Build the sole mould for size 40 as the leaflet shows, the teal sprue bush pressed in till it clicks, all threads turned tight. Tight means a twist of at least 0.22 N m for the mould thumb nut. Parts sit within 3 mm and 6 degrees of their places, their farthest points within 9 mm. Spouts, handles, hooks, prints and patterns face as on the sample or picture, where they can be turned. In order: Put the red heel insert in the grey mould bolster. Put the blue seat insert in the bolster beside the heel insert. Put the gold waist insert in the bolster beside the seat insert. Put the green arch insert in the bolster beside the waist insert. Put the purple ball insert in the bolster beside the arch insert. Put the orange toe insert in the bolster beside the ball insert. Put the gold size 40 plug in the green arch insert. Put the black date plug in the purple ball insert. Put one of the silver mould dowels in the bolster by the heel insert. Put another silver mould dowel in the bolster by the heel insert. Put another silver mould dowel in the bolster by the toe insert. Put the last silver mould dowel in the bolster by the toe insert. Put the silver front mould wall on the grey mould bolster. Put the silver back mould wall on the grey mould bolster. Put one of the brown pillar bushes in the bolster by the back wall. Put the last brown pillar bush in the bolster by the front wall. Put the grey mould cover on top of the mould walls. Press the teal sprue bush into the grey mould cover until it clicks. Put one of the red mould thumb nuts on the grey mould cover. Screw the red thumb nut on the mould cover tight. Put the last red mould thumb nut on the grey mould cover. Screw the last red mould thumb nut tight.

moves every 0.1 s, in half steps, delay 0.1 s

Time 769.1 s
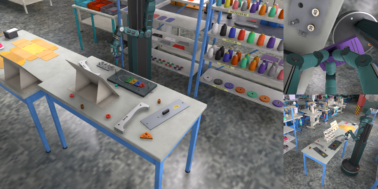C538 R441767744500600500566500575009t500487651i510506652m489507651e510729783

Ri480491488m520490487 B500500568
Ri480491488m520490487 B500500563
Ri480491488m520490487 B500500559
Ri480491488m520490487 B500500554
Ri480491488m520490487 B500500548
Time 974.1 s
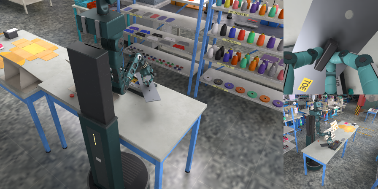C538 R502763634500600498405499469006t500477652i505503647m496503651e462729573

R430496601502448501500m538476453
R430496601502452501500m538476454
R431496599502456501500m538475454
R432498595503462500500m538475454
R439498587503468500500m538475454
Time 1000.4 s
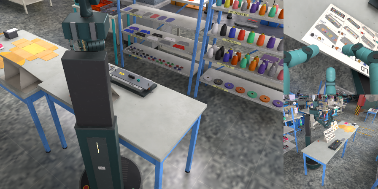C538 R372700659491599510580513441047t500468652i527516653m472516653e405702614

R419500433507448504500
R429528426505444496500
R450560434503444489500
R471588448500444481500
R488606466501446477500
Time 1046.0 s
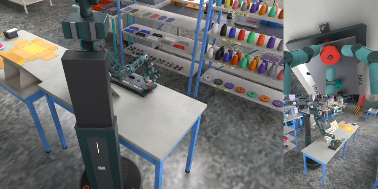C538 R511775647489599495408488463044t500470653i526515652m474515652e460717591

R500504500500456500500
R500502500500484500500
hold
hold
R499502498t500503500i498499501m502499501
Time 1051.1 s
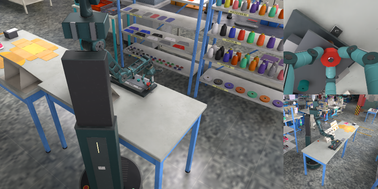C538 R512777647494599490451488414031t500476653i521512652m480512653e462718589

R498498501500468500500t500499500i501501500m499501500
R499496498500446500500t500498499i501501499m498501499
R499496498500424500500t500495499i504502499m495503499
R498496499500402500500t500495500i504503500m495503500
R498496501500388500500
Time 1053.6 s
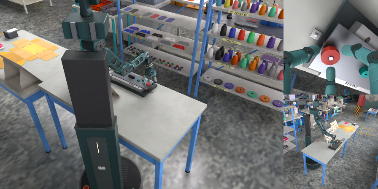C538 R511776647487599504407487534044t500470653i526515652m474515652e463713598

R500500500501382498500
R500500500499384498500
R500504500499400498500
R502504499502422499500
R502504499502456499500
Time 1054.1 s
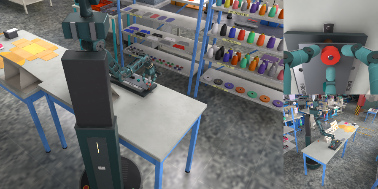C538 R511776647490599493418488445044t500470653i526515652m474515652e460718591

R502500499500484500500
hold
hold
R498502501t500504499i498499500m502499500
R500502500500502500500t500506499i496498500m504498500
R499502498t500506500
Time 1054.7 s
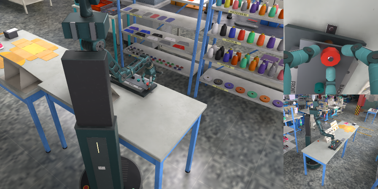C538 R512776647490599492422488439042t500471653i526515652m474515652e461718590

R500500500500502500500t500505500i496498500m504498500
Rt500499500i496498500m504498500
R498500501500504500500t500499500i496498500m504498500
R498500499500510500500i496497500m501500500
R499500498500518500500t500510496i490494495m510494495
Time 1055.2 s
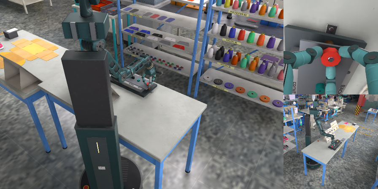C538 R511776647490599493420488442033t500474653i521512653m479512653e460718590

R502502499500540500500t500519492i480488488m520488488
R500500500500566500500t500526487i473484481m529483481
R499500498500592500500t500524488m528484482
R499500498500610500500i474485483m527484483
R499498498498618501500t500523489
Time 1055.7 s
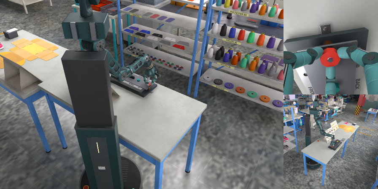C538 R511777647488599500401488493029t500477652i519511651m480511651e461716594

R499498498498620501500
R499498498500620500500
R499498498500620500500
R499498498501618502500
R498498499501618502500
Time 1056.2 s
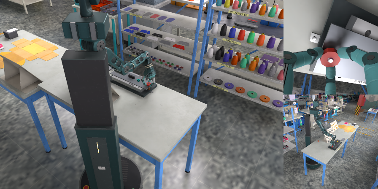C538 R511777647494599511448488584029t500477652i519511651m480511651e468707604

R498498499498618501500
R498498499498620501500
R498498499501620502500
R499498498502620501500
R499498498500618500500
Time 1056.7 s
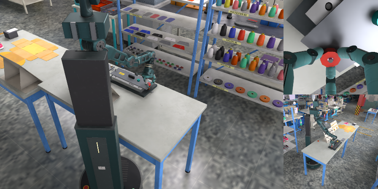C538 R511777647506599511550488586028t500477652i519511651m480511651e476698607

R500498500500618500500
R500498500500620500500
R500498500502620499500
R500498500502620499500
R500498500502620499500
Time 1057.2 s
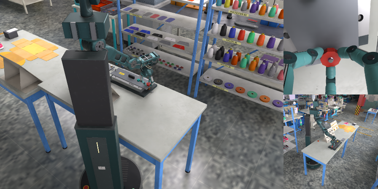C538 R511777647512599499599488498029t500477651i519511651m480511651e476704601

R500498500501622498500
R502498499501622498500i472485483
R502498499501612498500i471485482
R502498499501596498500i472486483
R502498499501584498500i472486483
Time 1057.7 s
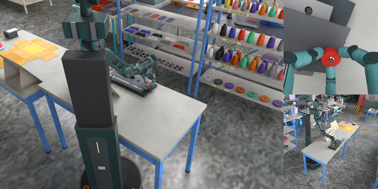C538 R511777647505599489551488415029t500478651i521512652m480511652e469713593

R503500497501576498500t500520490i470485483
R501500498501564496500i470485482m527485483
R501500498501556496500i470485482m527486483
R502500499499548498500t500521489i470485482m527486483
R503500497499538498500i470485482m527486483
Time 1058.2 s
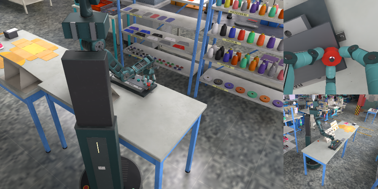C538 R511777648498599488497488401029t500479651i522513652m481511651e465716590

R503500497499524496500t500520490i469485482m526487484
R505500496i468485482m525488485
Ri468484481m524489485
Ri468484481m524489486
Rt500516493i475488487m519492490
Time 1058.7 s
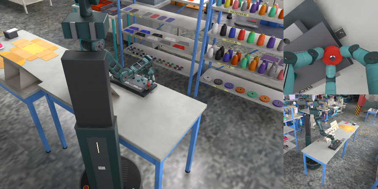C538 R511777647497599488484488402028t500478651i523513653m483510651e464717590

R501500498499502498500t500506498i491496497m507497497
R500500500500500500500t500499500i501500500m499500500
R500500500t500499500
R501498498500500500500t500498500i500500499m498501500
Rt500498500i501500500m498501500
R500494500t500494499i504502499m493504500
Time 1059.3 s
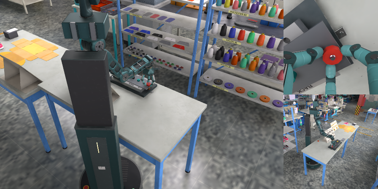C538 R510777647496599488485488402034t500475652i525515653m481511651e464717589

R500478500t500492500i505503500m492505501
R496464499i503502500m493504501
R474462498502496499500m495503501
R444470494504490499500t500499501
R412482492506484498500i499500500
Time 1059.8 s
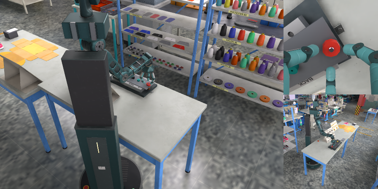C538 R507770647497599489487489402049t500467652i529517653m473516652e460719587

R390492488508478498500
R381496486510474499500
R381498486511474501500
R390500488509474501500
R403502490506476500500
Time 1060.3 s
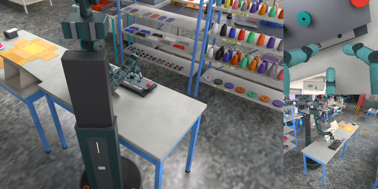C538 R478768644500600497507497400049t500467653i529516653m472516652e443727574

R429502495504482501500
R453500496502488501500
R477500499501492502500
hold
hold
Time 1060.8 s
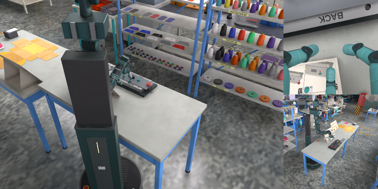C538 R464768643500600500521500402049t500467653i529516653m472516652e438728569

R502500499
B500500499
B502500492
B506500479
R503500501 B511500461
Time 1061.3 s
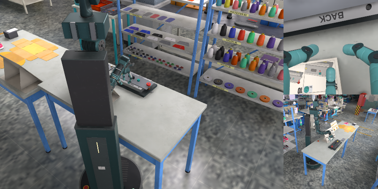C538 R465768643500600500520500402049t500467653i529516653m472516652e439728570

B515499444
R503502503 B518499432
R503502501 B519498423
R502500499500502500500 B520498418
B521498418
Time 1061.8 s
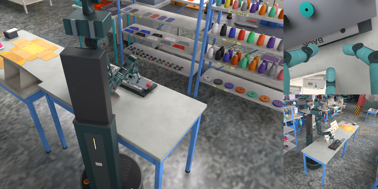C538 R487768643500600500499500400049t500467653i529516653m472516652e447728576

B521498422
B518498428
B515498439
B512499455
B508499472
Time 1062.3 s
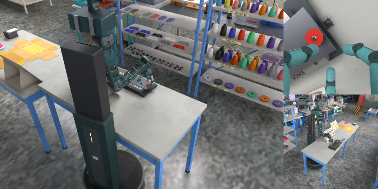C538 R511768636500600500475500403049t500467653i529516653m472516652e457728580

B503499487
R496498501500498500500 B495499493
B484499490
B472499482
R497498492 B461500474
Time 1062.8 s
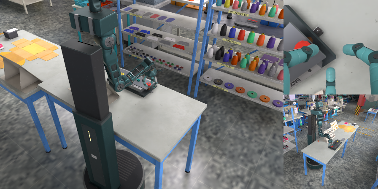C538 R515768629500600500470500405049t500467653i529516653m472516652e455728575

R498496490 B452500465
B445501457
R498498496 B439502451
B435502447
R498500499500502500500 B432502447
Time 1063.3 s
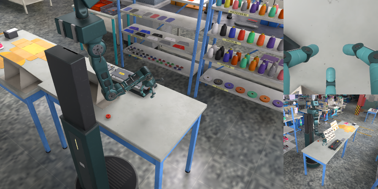C538 R509768593500600500456500410049t500467653i529516653m472516652e441728547

B431503445
B432503444
B435503447
B440502453
B448502458
